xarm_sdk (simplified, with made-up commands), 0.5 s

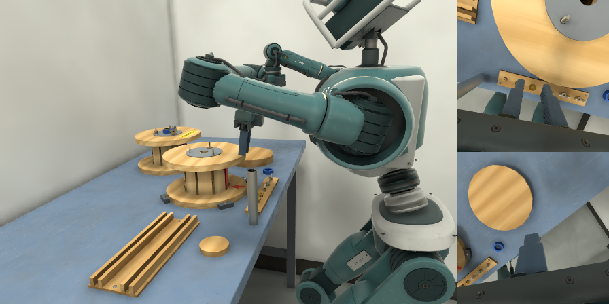R 354 -433 218, 0 0 -100, -47 -88 0, 0. L 350 7 158, 14 3 -99, 4 -100 -2, 26. Base. Camera 81 905 424, 32 -91 -28, -95 -32 -5
right.set_servo_cartesian([354.5, -433.0, 218.5, -179.9, -0.1, -28.2])
right.set_gripper_position(0)
left.set_servo_cartesian([350.3, 7.5, 158.2, -178.6, -8.0, 2.1])
left.set_gripper_position(203)
base.move(0.0, 0.0, 0.0)

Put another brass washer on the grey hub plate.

right.set_servo_cartesian([354.6, -433.0, 218.5, -179.9, -0.1, -28.2])
left.set_servo_cartesian([309.3, 33.2, 62.6, -179.9, -0.9, 0.5])
